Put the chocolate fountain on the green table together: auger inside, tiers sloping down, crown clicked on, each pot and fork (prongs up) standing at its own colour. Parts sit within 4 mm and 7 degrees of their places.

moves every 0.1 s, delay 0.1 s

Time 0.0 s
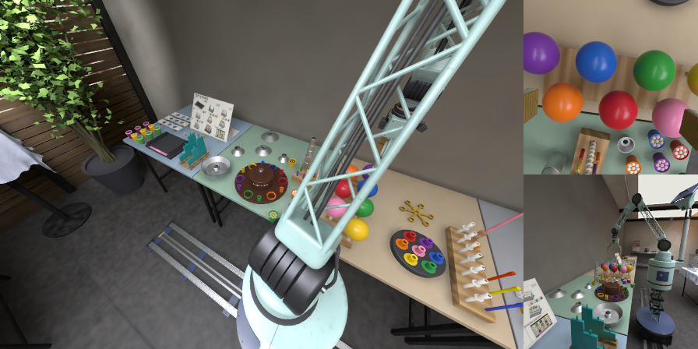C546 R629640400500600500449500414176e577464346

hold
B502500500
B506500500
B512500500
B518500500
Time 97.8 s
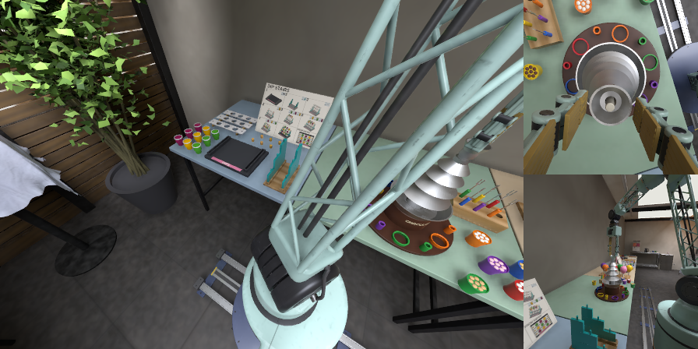C546 R651572352500600500414500449064e554444302

hold
hold
R500500500500500500483
hold
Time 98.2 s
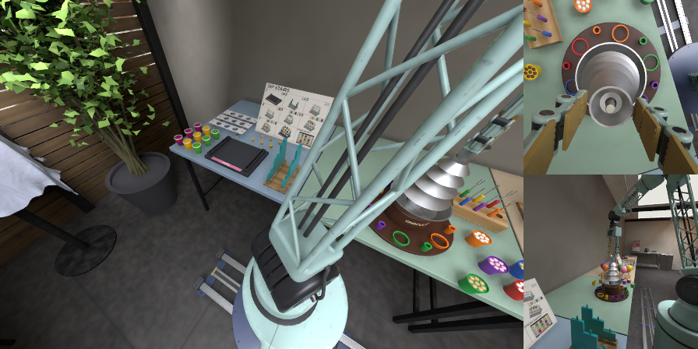C546 R651573352500600500414500449064e554444302

hold
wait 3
R500499500500500500490
R500498500
hold
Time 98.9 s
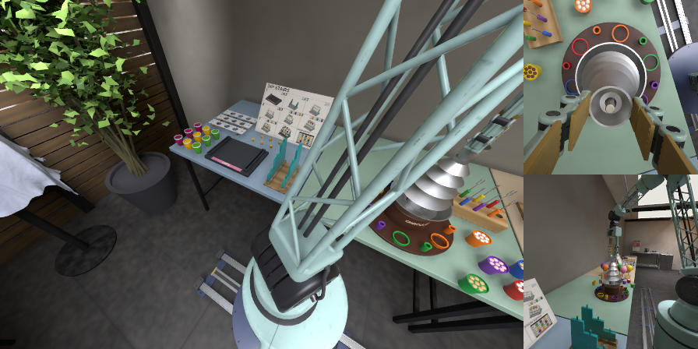C546 R651573352500600500414500449055e554444302

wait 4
R500498500500500500515
hold
hold
hold
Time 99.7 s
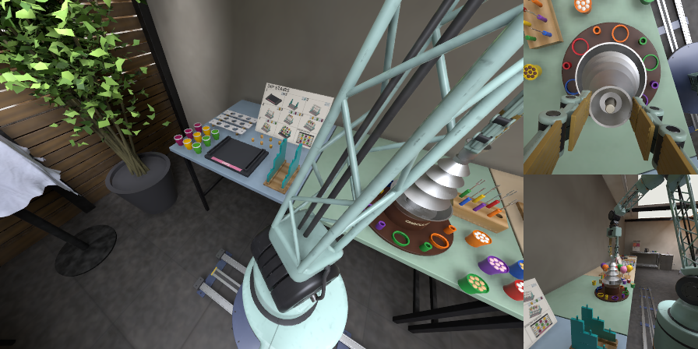C546 R651573352500600500414500449056e554444302

hold
hold
hold
hold
R500492500
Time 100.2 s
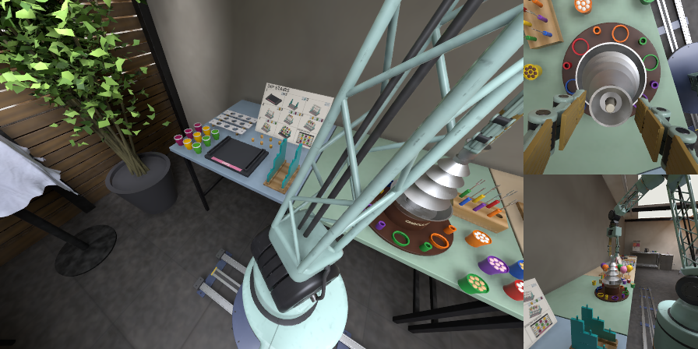C546 R651572352500600500414500449070e554444302

R501486498
R505487491500499500500
R511496482500498500500
R518511472500497500500
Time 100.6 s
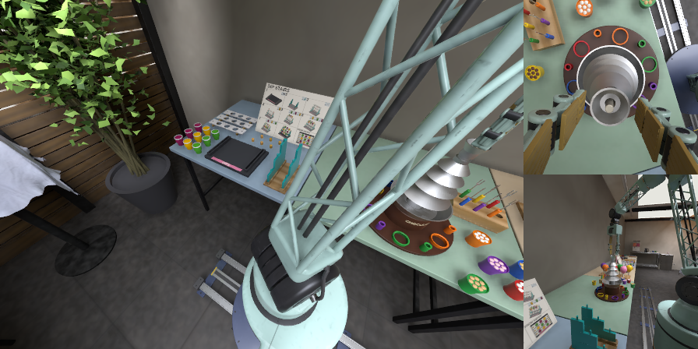C546 R653568348500600500415500448070e553443300

R523524465500497500500
R526534463499497500500
R525537463499498500500
R524538464499498499500
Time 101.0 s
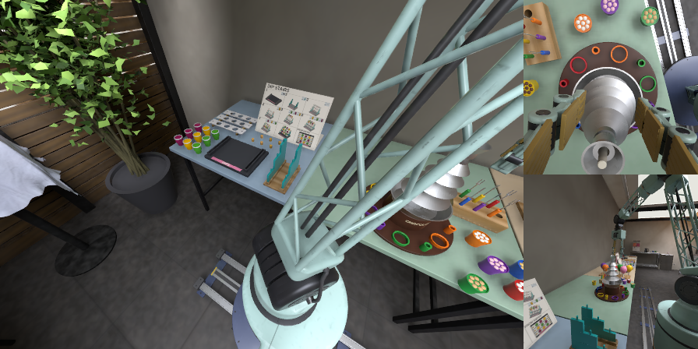C546 R662578335499600501417500444070e560445299

R524539464499498499500
R525539466499497498500
R525540466498497498500
R524540465498498498500
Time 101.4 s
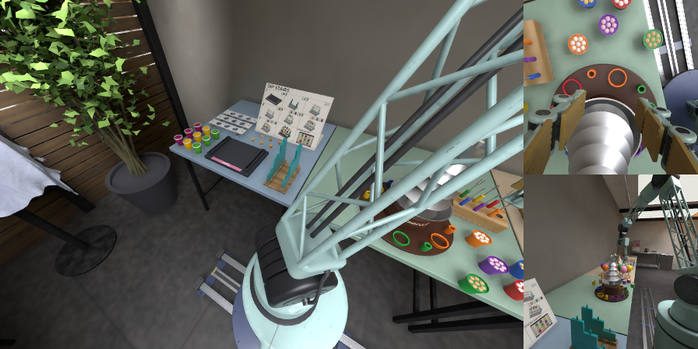C546 R672595321499600501419500442070e573449297

R525540465499498498497
R525540465499498498500
R525541466499497498500
R525541467
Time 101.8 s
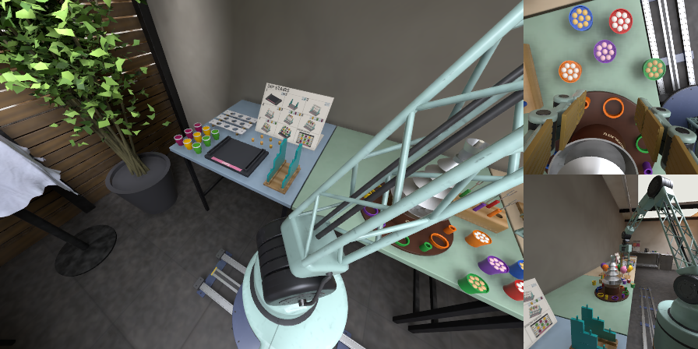C546 R682611306499600501421500439067e588455293

R525540466498498499500
R524540466498497499500
R524541467499497498500
R524541468499498498500
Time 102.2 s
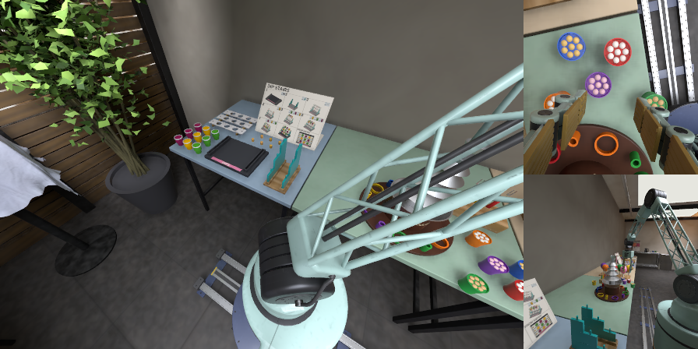C546 R692628292498600501423499436067e604464288

R522540471499498498500
R517537477499498498500
R512531483498498498500
R508522492
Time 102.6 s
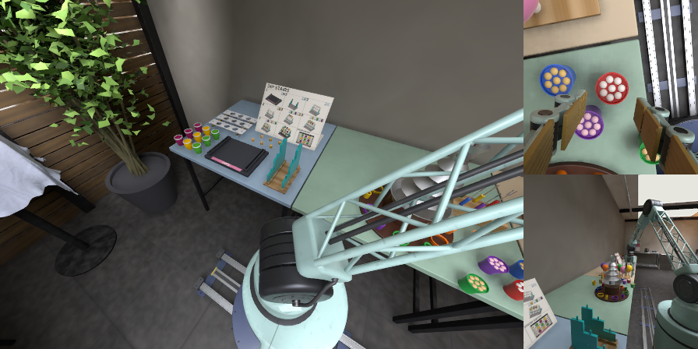C546 R701645280499600501425500434067e620476281

R504514497499499498500
R501506499
hold
hold
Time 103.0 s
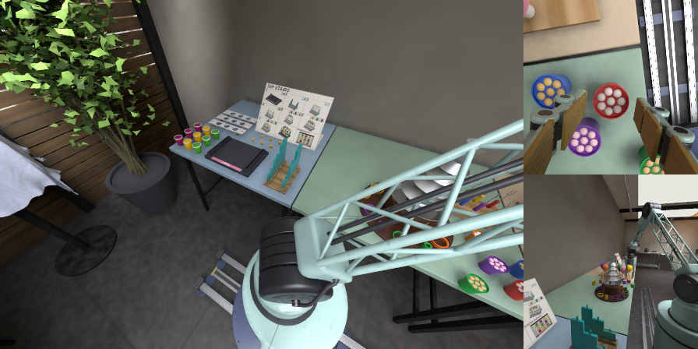C546 R702649279500600500426500433067e622478280

hold
R500506501
R500512501
R500519500
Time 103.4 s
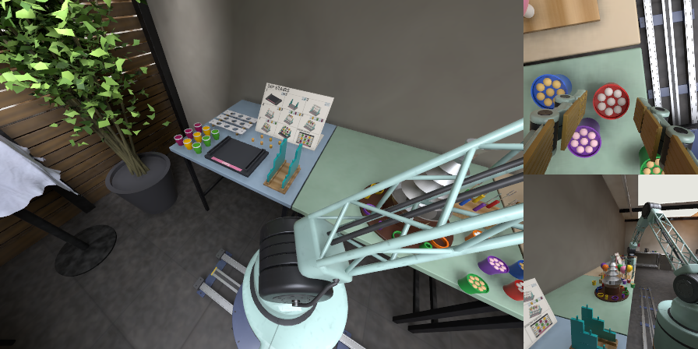C546 R702651280500600500426500433067e622478281

R499520500
R499516500
R500510500
R500504500
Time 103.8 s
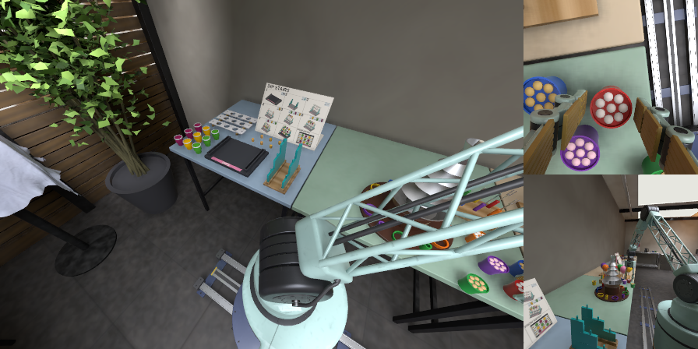C546 R702658280500600500426500433067e627482281

hold
hold
R500500500500500500481
hold
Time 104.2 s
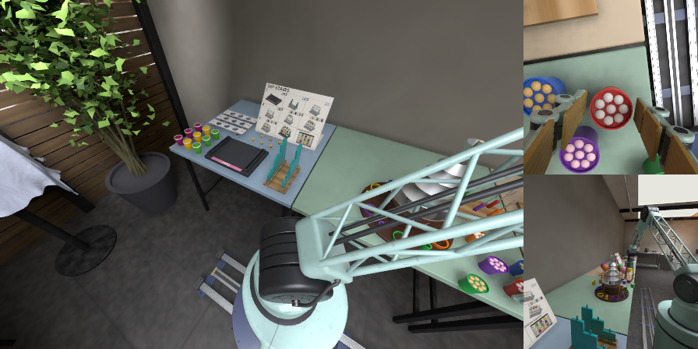C546 R702659280500600500426500433067e627482281

hold
hold
hold
hold
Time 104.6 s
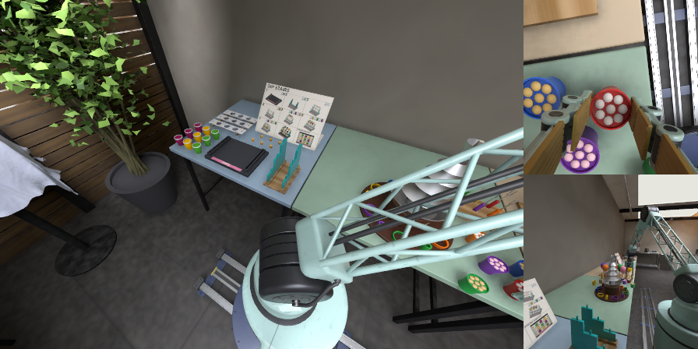C546 R702659280500600500426500433050e627482281

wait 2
R501491500500499500500
R501481500500497500500
R501466501500494500500
R501458504500490500500
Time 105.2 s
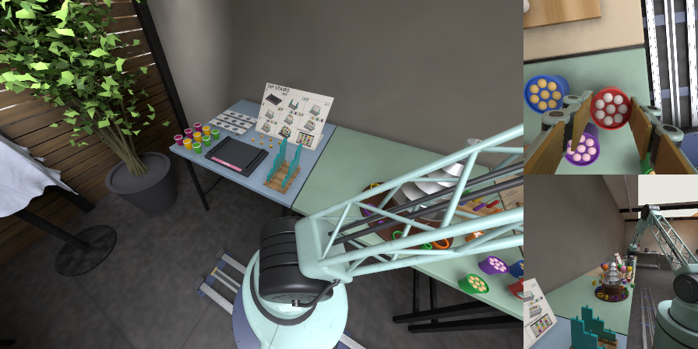C546 R702653280500600500428500431050e625481281

R499457516500488500500
R496465529500487501500
R492476543499487501500
R489484551500486500500
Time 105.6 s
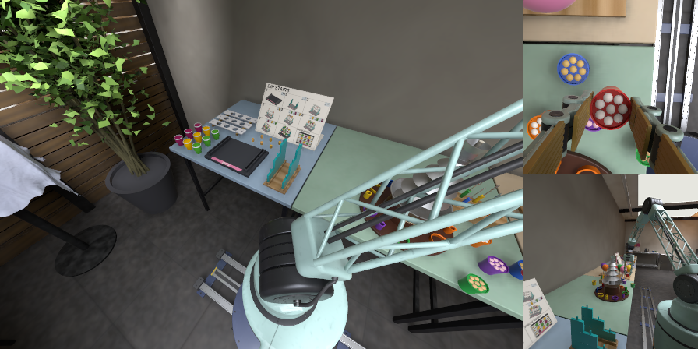C546 R700636290501600500443500418050e614471287

R486492556500486500500
R487497556500487501500
R486501557501488501500
R486504556502488501500
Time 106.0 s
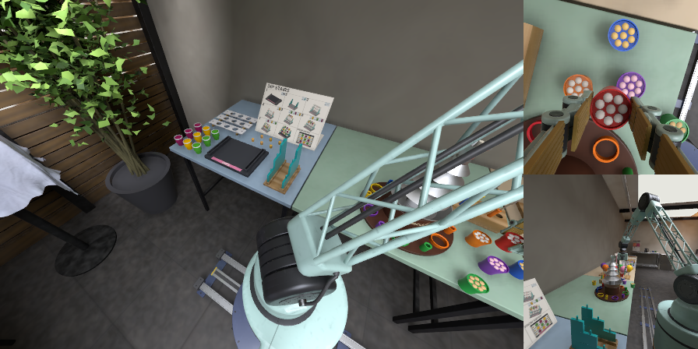C546 R696634311501600498458499409050e610469296

R486507555502488501500
R486510555502487501500
R486515553502488500500
R487519549502488500500
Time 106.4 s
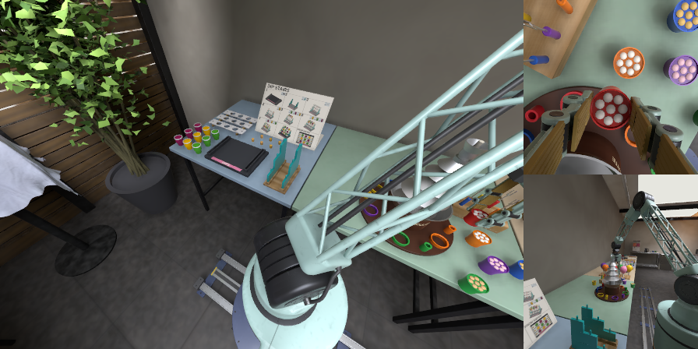C546 R690637334500600499475499403050e609470309

R490523538502489500500
R493524526502491501500
R496520513502494500500
R499515506502496500500
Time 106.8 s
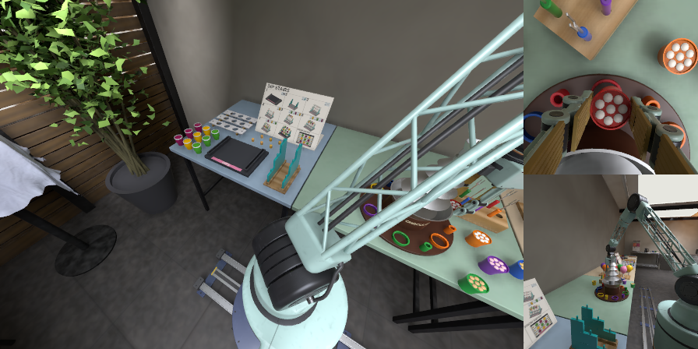C546 R686646348500600499489499401050e611474319

hold
R500502500
hold
R500500500
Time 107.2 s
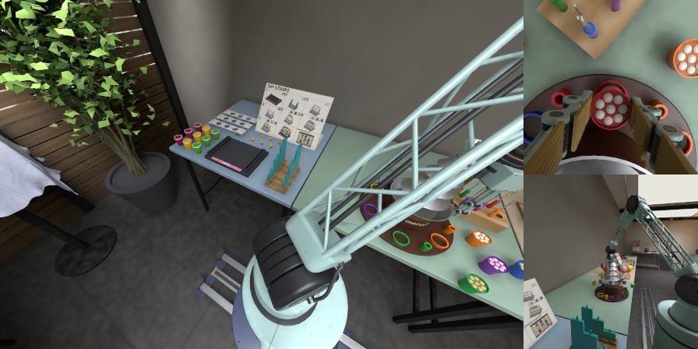C546 R685649349500600500492500400050e613476321

R500500500
R500504500
R500509500
R500511500
R500510500
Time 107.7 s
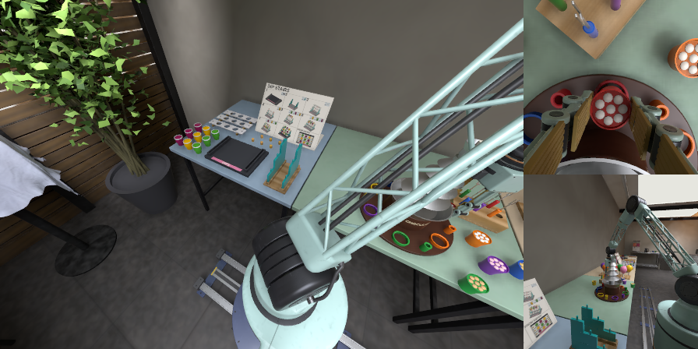C546 R685651349500600500492500400050e614477321

R500509500
R500509500
hold
hold
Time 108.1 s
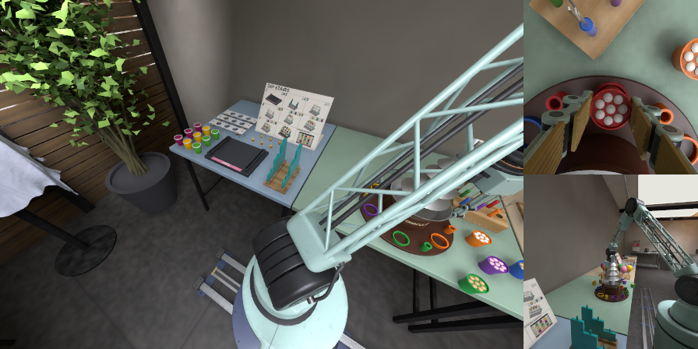C546 R685655349500600500492500400050e616479322

hold
R500500500500500500518
hold
hold
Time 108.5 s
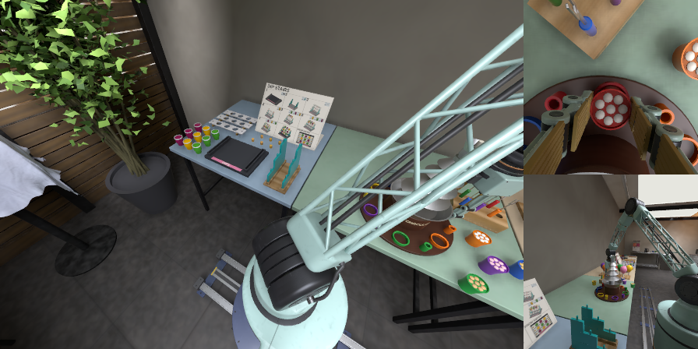C546 R685655349500600500492500400054e616479322

hold
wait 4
R500492500
R501484499500501500500
R504478493500505500500
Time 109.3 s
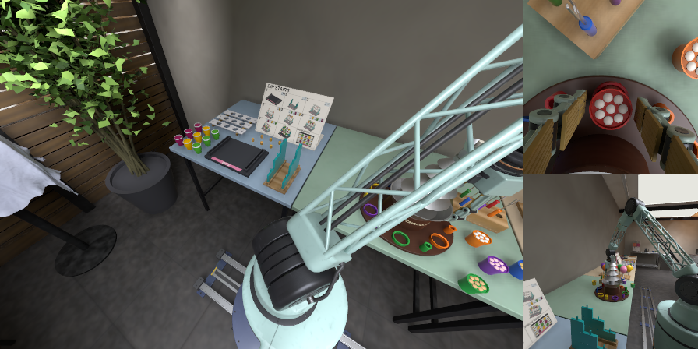C546 R685654349500600500492500400068e615478321

R508479485500509500500
R515483471500513501500
R522488460500515501500
R528497455500515500500
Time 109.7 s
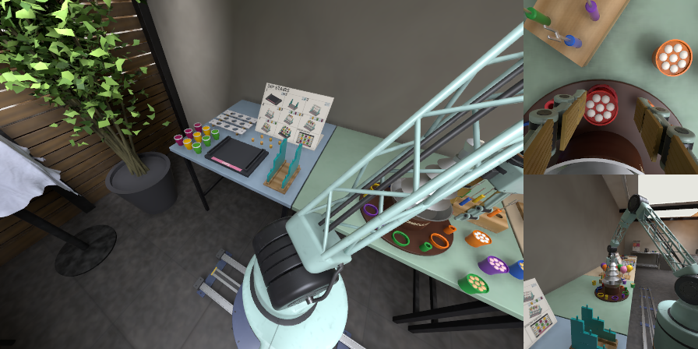C546 R689645343501600500480501402068e613475316

R528502457499514500500
R525507465499512500500
R520510474499510500500
R511511485498507499500
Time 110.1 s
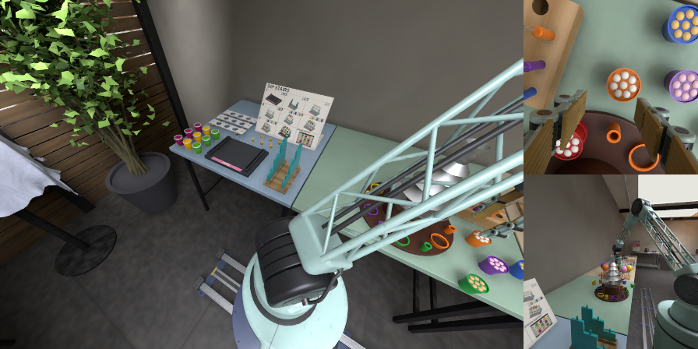C546 R700646326499600501461501408068e619477306

R505510494498505499500
R501505499
hold
hold
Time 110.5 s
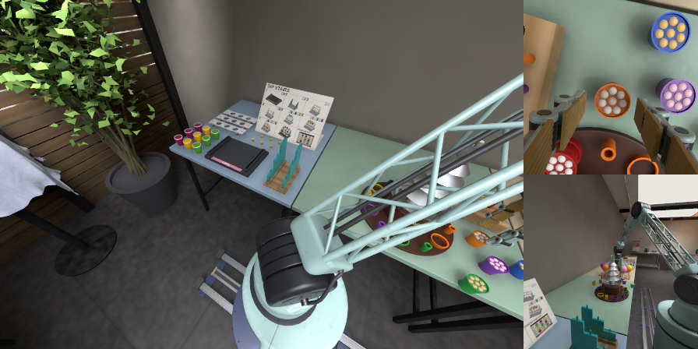C546 R703649322499600500453500412068e623480305

hold
hold
R500506499
R500512498
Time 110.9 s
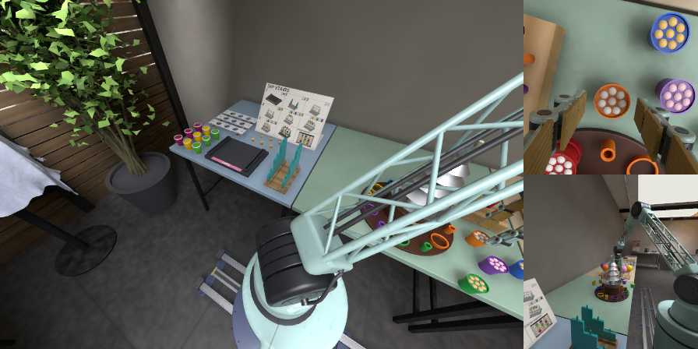C546 R703649322500600500453500412068e623480305

R500519499
R500520500
R500517500
R500510500
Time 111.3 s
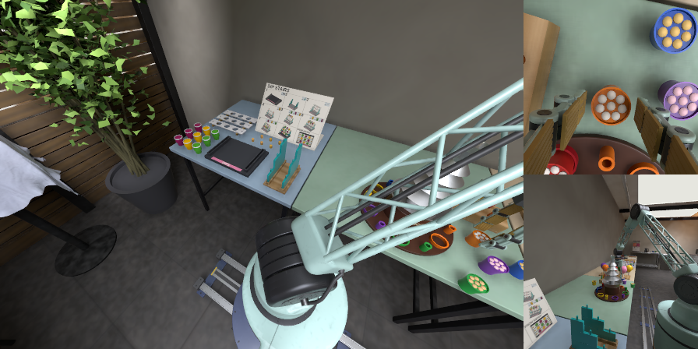C546 R703656321500600500453499412068e626484305

R500504500
hold
hold
R500500500500500500480
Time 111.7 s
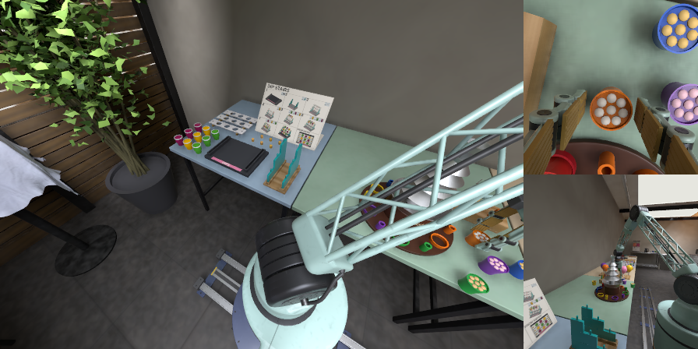C546 R703659321500600500453500412068e627485306

hold
hold
hold
hold
hold
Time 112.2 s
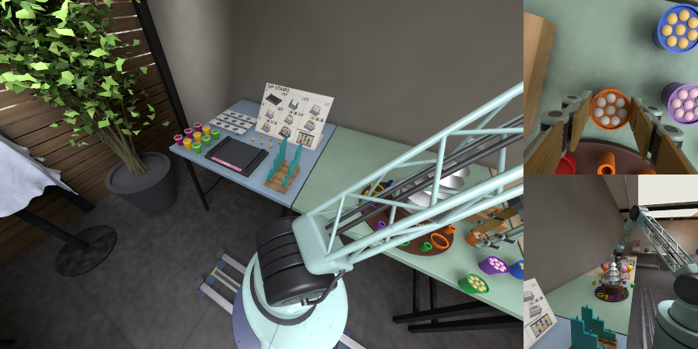C546 R703659321500600500453500412050e627485306

hold
R500500500500500500497
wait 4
R500494500500501500500
R498486499500503500500
R491474495500508500500
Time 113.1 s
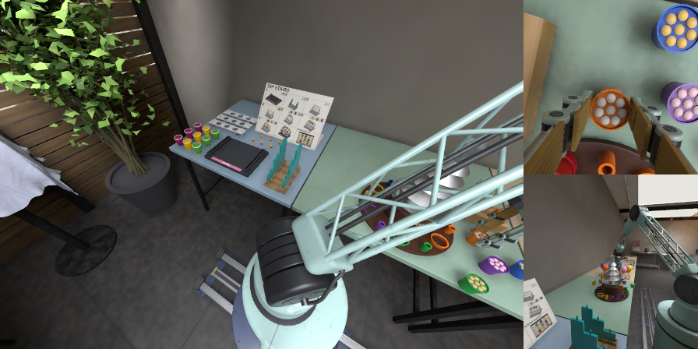C546 R703656321500600500452500412050e626483305

R482467490500513500500
R470466489500517500500
R461472490500518500500
R454482494500518501500
